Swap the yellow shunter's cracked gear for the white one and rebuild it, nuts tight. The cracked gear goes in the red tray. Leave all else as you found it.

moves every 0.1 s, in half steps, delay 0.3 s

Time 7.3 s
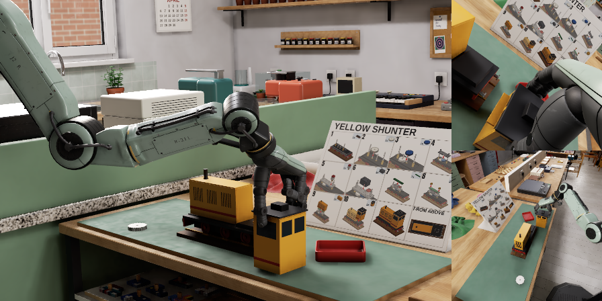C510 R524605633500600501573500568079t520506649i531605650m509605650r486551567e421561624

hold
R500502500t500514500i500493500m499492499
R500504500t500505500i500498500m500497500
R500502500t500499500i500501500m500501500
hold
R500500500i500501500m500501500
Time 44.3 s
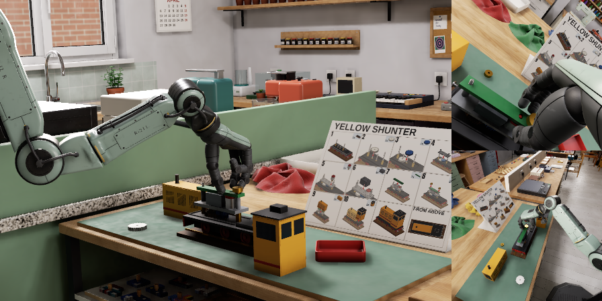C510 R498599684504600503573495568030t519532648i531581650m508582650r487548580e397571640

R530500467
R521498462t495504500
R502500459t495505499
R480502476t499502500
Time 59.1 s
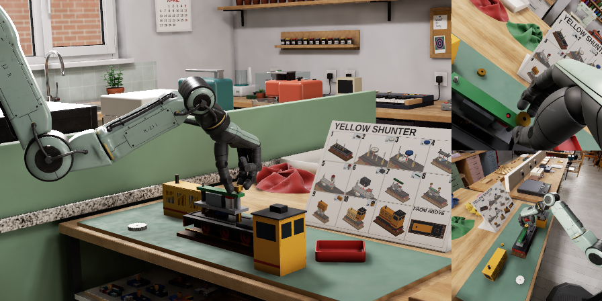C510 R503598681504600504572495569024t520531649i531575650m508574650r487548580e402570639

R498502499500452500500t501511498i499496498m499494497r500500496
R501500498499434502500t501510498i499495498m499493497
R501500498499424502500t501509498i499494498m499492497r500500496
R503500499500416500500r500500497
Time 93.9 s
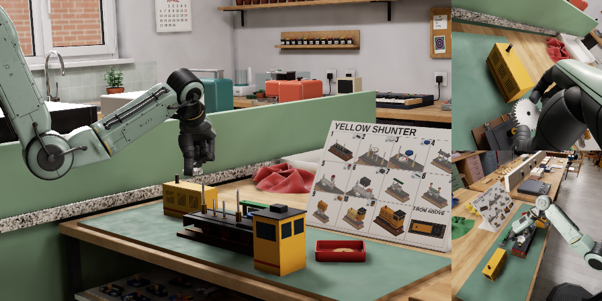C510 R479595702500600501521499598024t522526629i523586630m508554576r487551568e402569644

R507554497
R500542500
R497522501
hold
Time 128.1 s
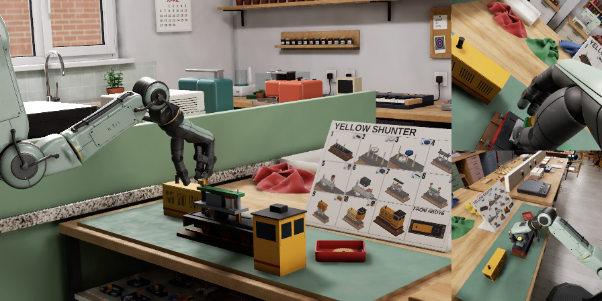C510 R476598706504600504573494568029t519531648i531579650m509581650r486552568e385573641

R535500496
R517498529
R495498539r500499502
R477500537r500499502
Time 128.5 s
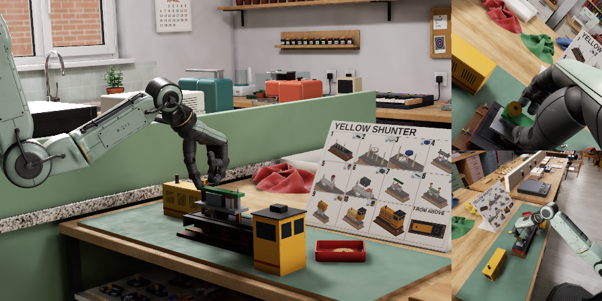C510 R485598698504600504573495568030t519532648i531581650m508581650r486550576e388573641

R470500533m500501500
R466500528t505504500r500500501
R460500511t504506500
R465502488t501502500
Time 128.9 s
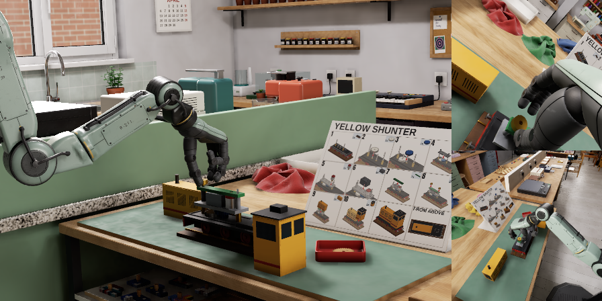C510 R483598705504600503573495568034t516527648i531580650m508580649r487548578e391572643

R498502466r500500501
R530500455
R545500450m499497500
R543502461m499494499
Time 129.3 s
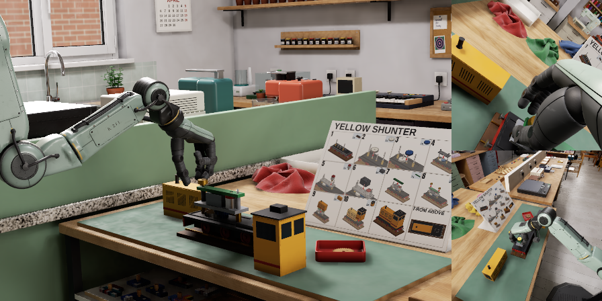C510 R476598706504600504573494568029t520532648i531580650m508581650r487548579e385573642

R535500496
R519500530i499496499m500499500
R495498539i499500500m500501500
R478500536
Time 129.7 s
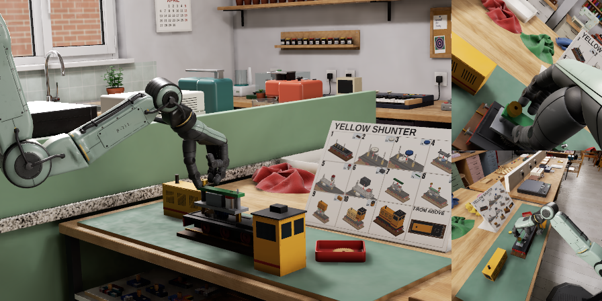C510 R485598698504600504573494568030t520532648i531582650m508580650r487548580e388573641

R470500533i500501500
R466500528
R459500510t505506500
R465500488t501502500
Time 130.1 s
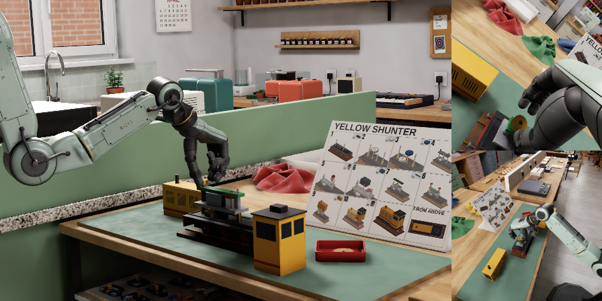C510 R483598705504600503573495568034t515527649i530580650m508581650r487548580e391572643

R497500467
R530500455t499499500
R546502448m500497499
R543502461m500494498
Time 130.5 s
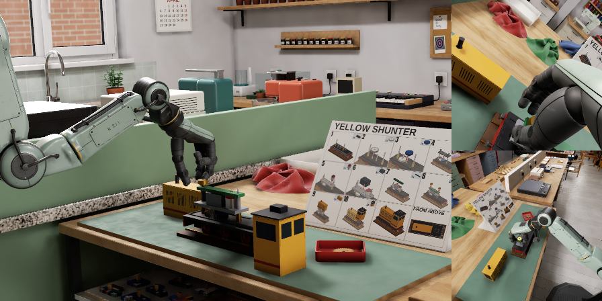C510 R476598706504600504573494568030t520532649i531581650m508581650r487548580e385573641

R534502498i499496500m500498500
R519500530i499496500
R495498539i500499500
R478498536
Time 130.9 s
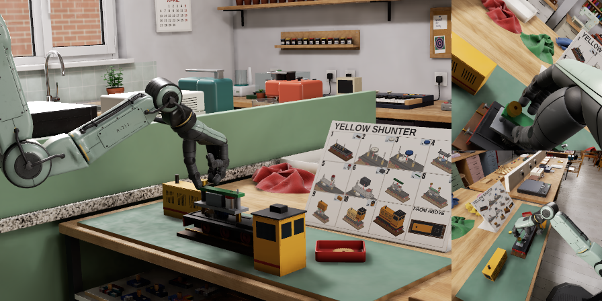C510 R485598698504600504573494568031t520532649i531582650m508580649r487548580e388573641

R470500533
R466500528t505504500
R459500510t505506500
R465502488t502503500
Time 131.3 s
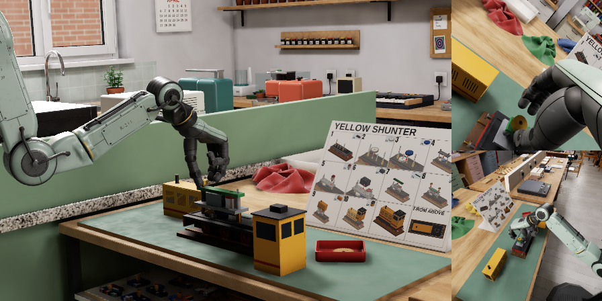C510 R483598705504600503573495568034t515527649i531580650m508580650r487548580e391572643

R497500467t500501500
R530500455t499499500
R546502448
R543502461m499494498
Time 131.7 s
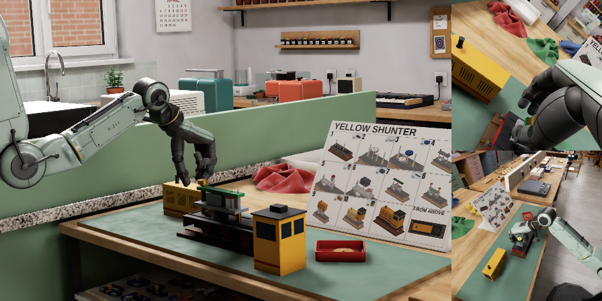C510 R476598706504600504573494568029t521532649i531580650m508581650r487548580e385573641

R535500496m500498499
R519500530i499496500
R495498539i500499500m500501500
R475500536
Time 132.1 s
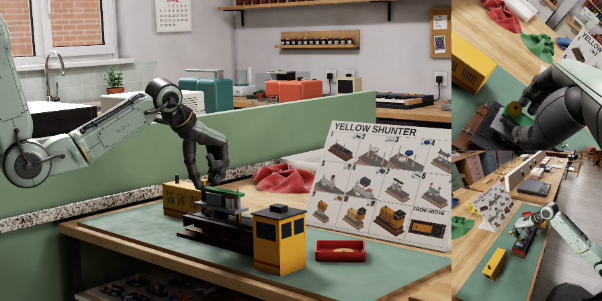C510 R485598698504600504573494568031t520531649i531582650m508580650r487548580e388573641

R470500533
R466500528t505504499
R460500508t504506499
R466500486t501503499
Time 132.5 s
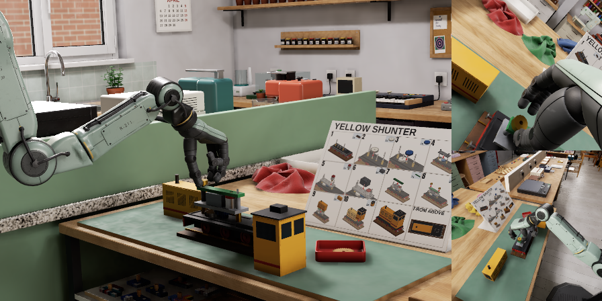C510 R483598705504600503573495568034t516527649i531580650m508581650r487548580e390572643

R498500468t500501500
R530500455t499499500
R545502450
R543502461m500494499
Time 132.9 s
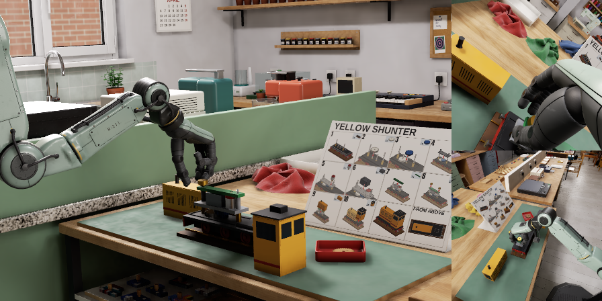C510 R476598706504600504573494568029t520532648i531580650m508581650r487548580e385573641

R535500496
R517500529i499496499m500499500
R495500539i500499500m500501500
R480500532
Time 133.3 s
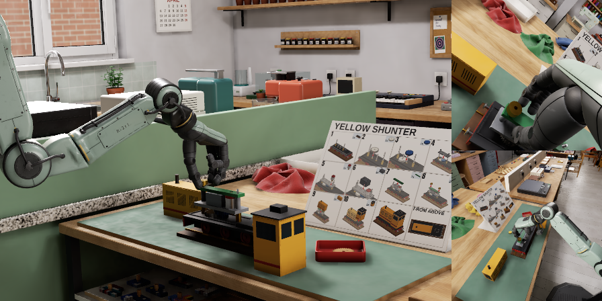C510 R485598698504600504573494568030t519531648i531582650m508580650r487548580e388573641

R485500517i500501500
Rt505503500
Rt505505500
Rt505505500
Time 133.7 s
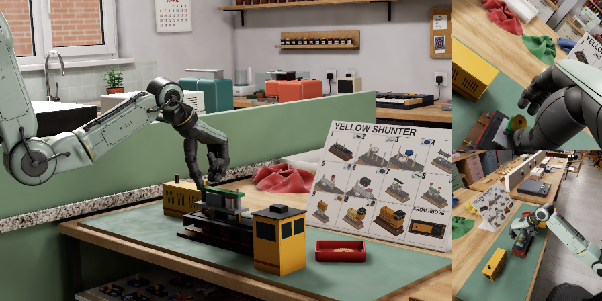C510 R484598705504600503573495568033t515528649i531580650m508581650r487548580e390572643

Rt505506500
Rt505507500
Rt505508499
Rt504508499
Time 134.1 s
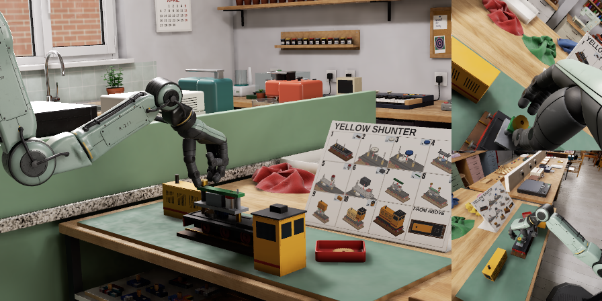C510 R484598705504600503573495568034t518528649i531581650m508581650r487548580e390572643

Rt504509499
hold
R500500507t503509498
R490500517t503510498
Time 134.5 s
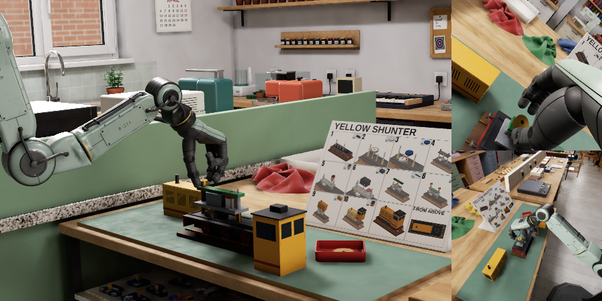C510 R483598705504600503573495568033t520529649i531581650m508581650r487548580e390572643

R479500527
R466500517t502510498
R459500494t500504499
R486500470t498496501
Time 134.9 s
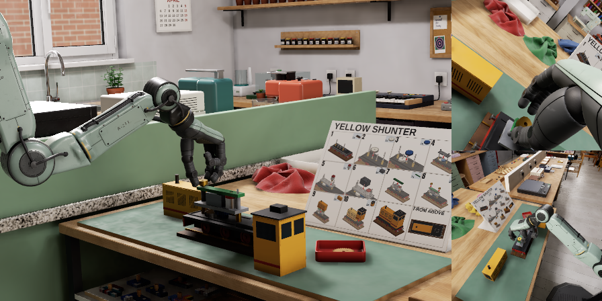C510 R482598707504600504573495568030t521532649i531581650m508581650r487548580e389572643

R522498457t497493501
R544500452
R547502454m499494498
R537502485m499496499
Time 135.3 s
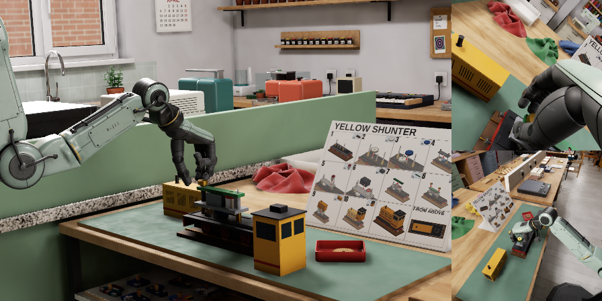C510 R477598705504600504573494568027t522537648i531581650m509585651r487548580e384573641

R524500522i499495499m500499500
R502498539i500499500
R481498538
R471500532
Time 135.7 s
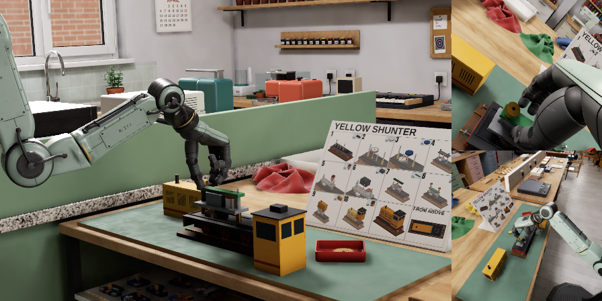C510 R486598699504600504573494568030t520532648i531581650m508580649r487548580e389573641

R467500531
R462500516t505505500
R461502495
R486502473t500501500
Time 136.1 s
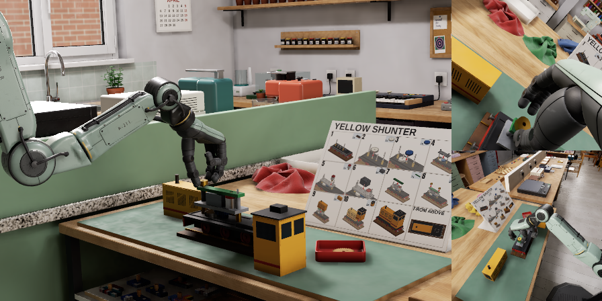C510 R482598706504600503573495568034t517528649i531581650m508580650r487548580e390572643

R522500457
R542500451t499499500
R546502453
R538500484m499496499
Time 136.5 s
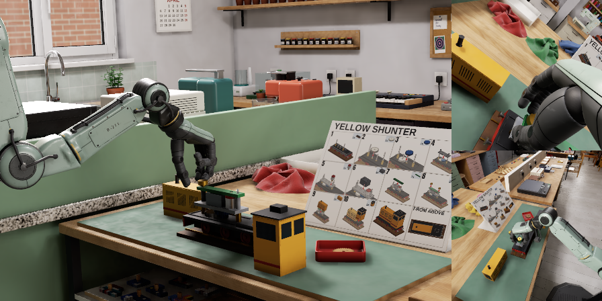C510 R477598705504600504573494568031t520532649i531581650m509584651r487548580e384573641

R526500523i499495499m500499500
R502498539
R481500538i499500500m500501500
R473500533
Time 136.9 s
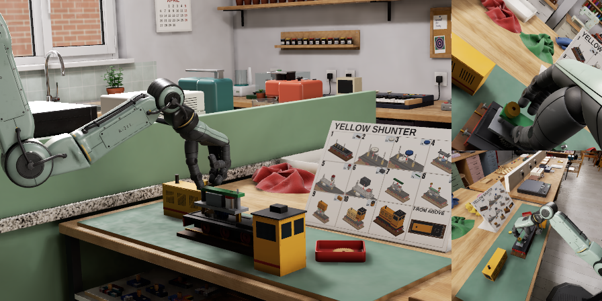C510 R486598699504600504573494568030t519532649i531581650m508580650r487548580e389573641

R468500529t504503500
R462500516t505506500
R459500494i501500500
R486500473t500501500
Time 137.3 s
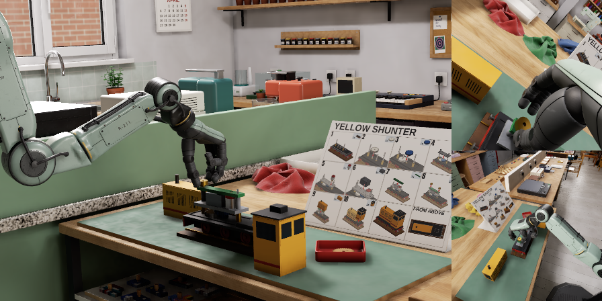C510 R482598707504600503573495568034t517527649i530581650m508581650r487548580e390572643

R523500458
R544502452
R547502451m499494499
R538500484m500497499
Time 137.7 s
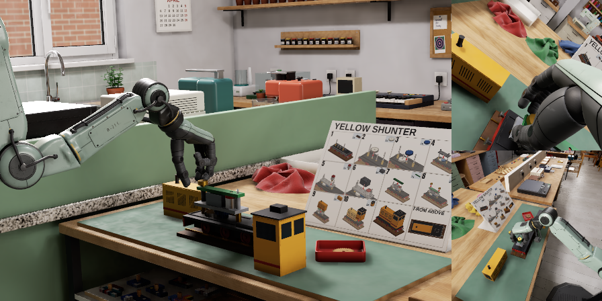C510 R477598705504600504573494568031t520532649i531581650m509584651r487548580e384574641

R524500522i498495499
R502500539i499499500
R481500538m500501500
R472500534
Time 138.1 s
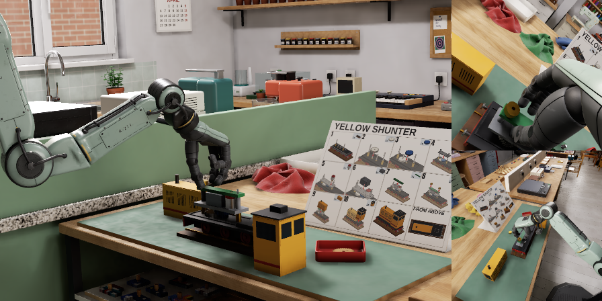C510 R486598699504600504573494568029t519532649i531581650m508580650r487548580e389573641

R468498532t505502500
R462498516t506505499
R459500494
R486502473t500501500
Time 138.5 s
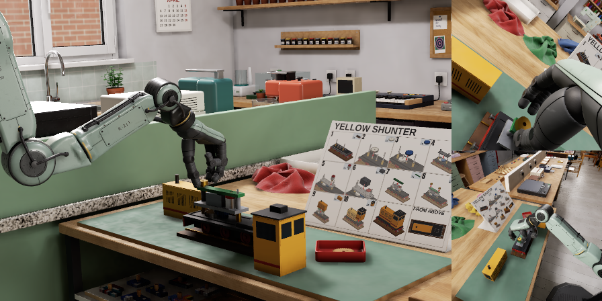C510 R482599706504600503573495568034t516527649i530581650m508581650r487548580e390572643

R523500458
R542500451
R546502453m499494499
R538502484
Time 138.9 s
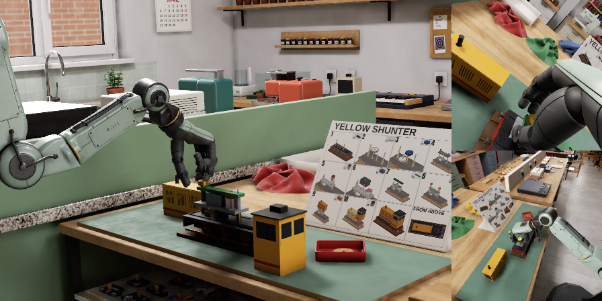C510 R477598705504600504573494568031t521532649i530581650m509584650r487548580e384573641

R524500522i500495499m500499500
R502498539i500499500
R483498539
R473500533
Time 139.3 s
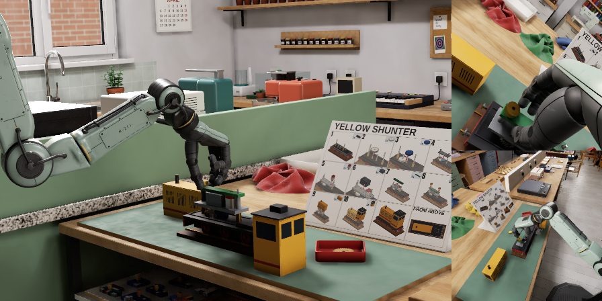C510 R486599699504600504573494568030t520532649i530581650m508580650r487548580e389573641

R467500531
R462500516t505506499
R459502494
R486502473t500501500
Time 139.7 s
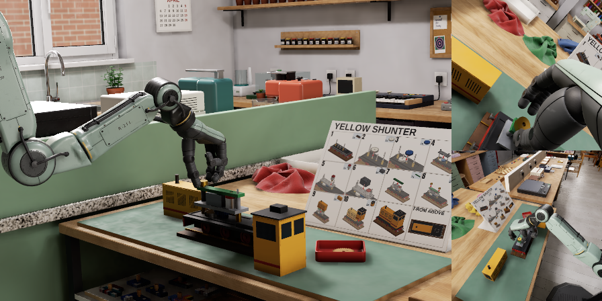C510 R482598706504600503573495568034t517527649i531581650m508580650r487548580e390572643

R523500458t499499500
R544500452
R546502453
R538500484
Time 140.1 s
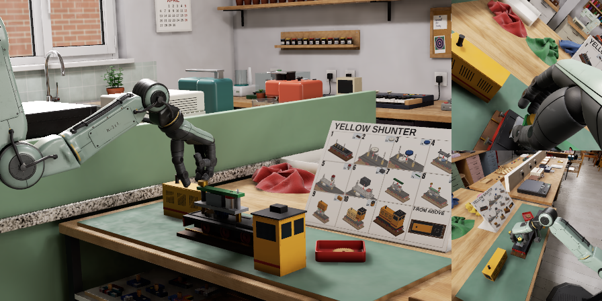C510 R477598705504600504573494568031t520533649i531581650m509584651r487548580e384574641

R524498522i499496499
R502498539
R481500538
R473502533
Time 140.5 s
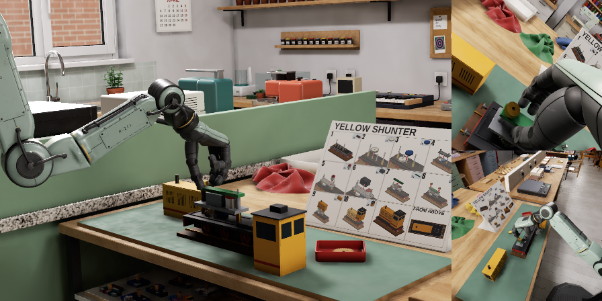C510 R486599699504600504573494568030t519532649i531581650m508581650r487548580e389573641

R467500531t505503500
R462498516t505505500
R459500494
R487502471t500501500
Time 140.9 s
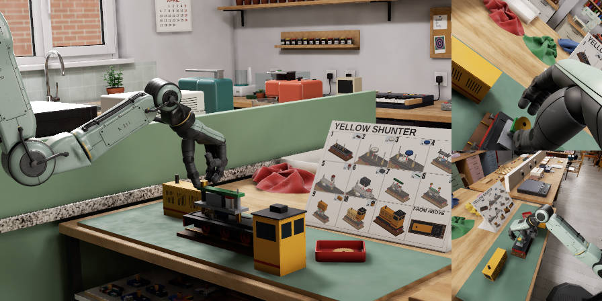C510 R482599706504600503573495568034t516527649i530580650m508581650r487548580e390572643

R523500458
R544500452
R546502453
R538502484
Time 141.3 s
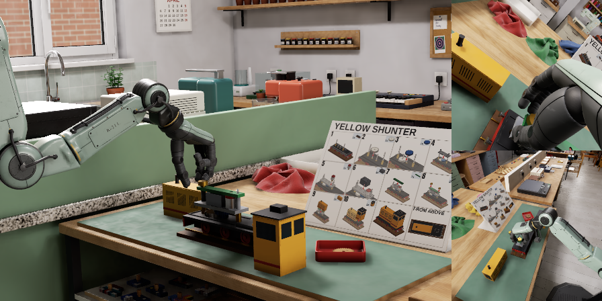C510 R477598705504600504573494568031t520532649i530580650m509584651r487548580e384574641

R525500520
R502498539i500499500
R484498537
R483500520
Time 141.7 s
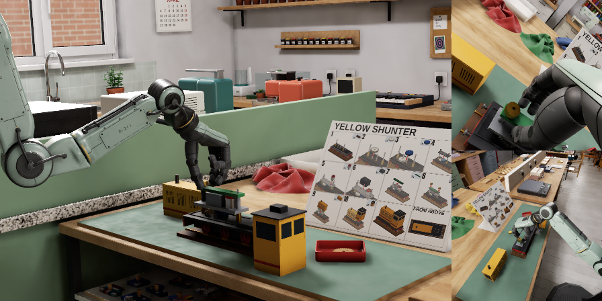C510 R486599699504600504573494568030t520532649i530581650m508581650r487548580e389573641

hold
Rt507504500
R499500506t508504500
R497500505t508505500
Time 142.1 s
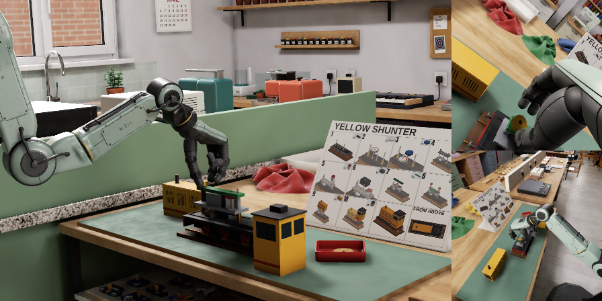C510 R484599704504600503573495568033t514529649i530580650m508581650r487548580e390572643

R492500498t508506499
R486500489500498500500t505507499
R488500488500474500500t503506499
R497500493500448500500t499501500
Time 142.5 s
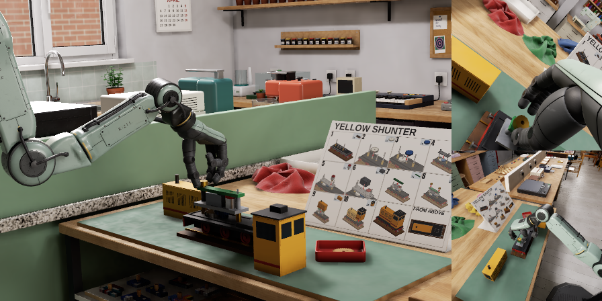C510 R483599705504600503573495568033t520528649i530580650m508581650r487548580e390572643

R504500498500436500500t496498500
R504502500499428502500
R503502499499422502500
R503498499499426502500t499499500
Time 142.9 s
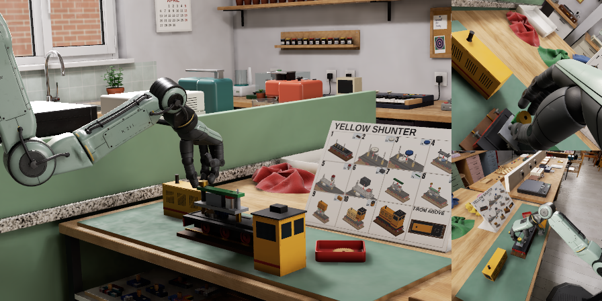C510 R481599703504600504553494585027t523534648i530580650m508580650r487548580e391572642

R503498499502454501500
R501498498
hold
hold
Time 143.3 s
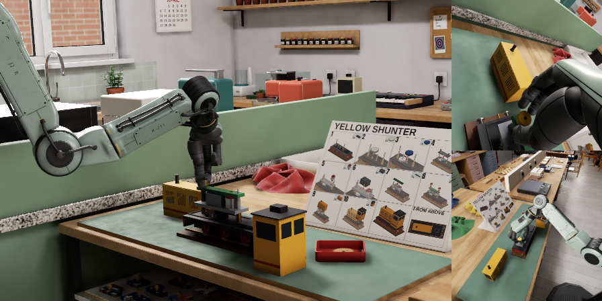C510 R482599703501600505502495600029t520532648i530580650m508580650r487548580e405568645

hold
Ri500499500
Rt500503500i500496500m500496500
R500500500499502502500t500507500i500493500m500493500
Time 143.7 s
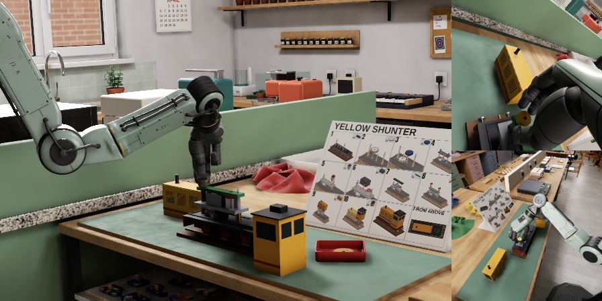C510 R482599703500600506500494600029t520532648i530580650m508580650r487548580e408567645

Rt500510500i500490500m500490500
R499500502500504500500t500509500i500494500m500495500
Rt500499500i500499499m500499499
R498502499500508500500t501510497i499496498m500495497r500500499
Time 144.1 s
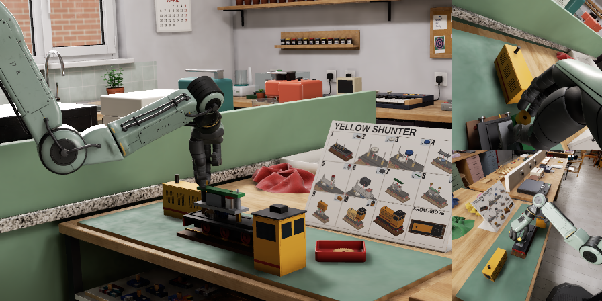C510 R482599703500600505501495600021t520536649i530575650m508576650r487548580e408567645

R497502501500536500500t502520492i498490496m499489495r500500496
R494502501500564500500t503528489i498486495m499485493
R493500503501574498500m499486494r500500496
R496500502501574498500t506527490r500500497
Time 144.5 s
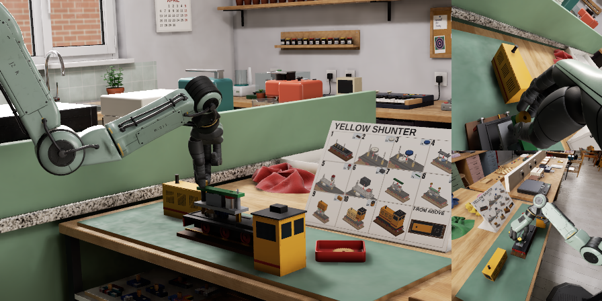C510 R482599703500600505508495600017t520538649i531573650m508575650r487548579e407568645

R498500503501572498500r500500497
R498498503501568498500r500500497
R498498503498564499500t508527490r500501497
R499498502498548499500
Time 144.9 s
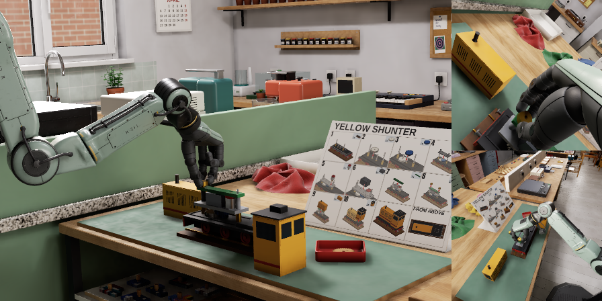C510 R481599703502600504559495581013t516540648i531571649m508574650r487548574e393572642

R499498502501524498500t510526490i497488496m499485493r500501497
hold
R500498500
Rt511527490r500501498
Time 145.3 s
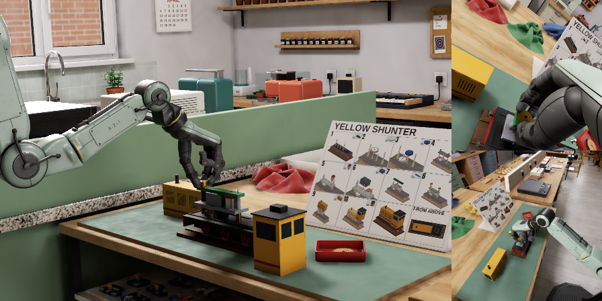C510 R481599704504600503586495551013t515540648i531570649m508574650r487549571e385573642

R500498500500516500500
R501498503500540500500
R501498503500548500500t512527490r500501499
R500498500500530500500
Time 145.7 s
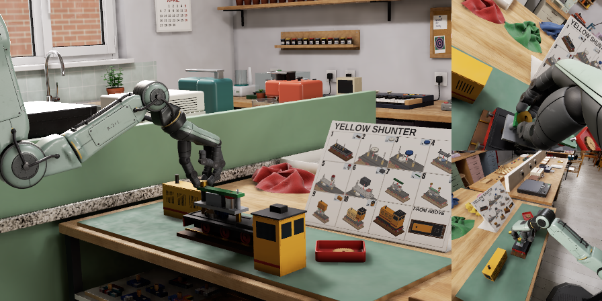C510 R481599704505600503587495549013t516540648i531570649m507574650r487550568e385573642

R500498500
hold
Rt514527490
hold
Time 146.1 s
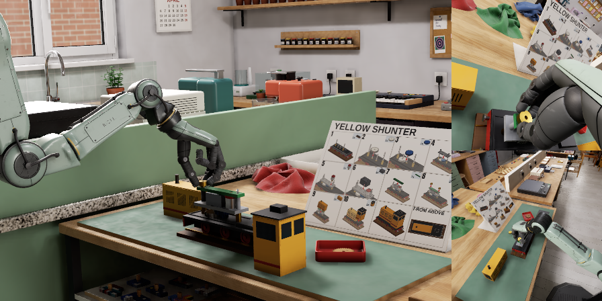C510 R481599704505600502596495526013t515540648i531570649m507574650r487551567e384573643

hold
hold
hold
R500496500500530500500
R500496500500554500500t514527489i497487495
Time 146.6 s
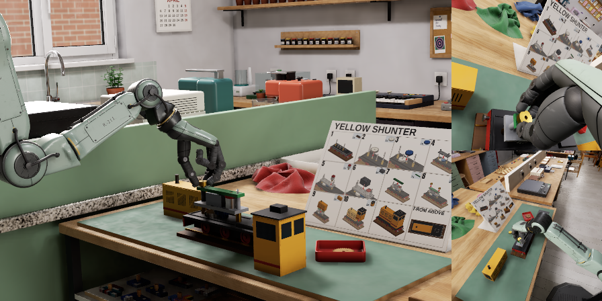C510 R481599704505600502596495527013t516540648i531570649m507574650r487551567e384573643

R501496503498542499500
R500496500
hold
hold
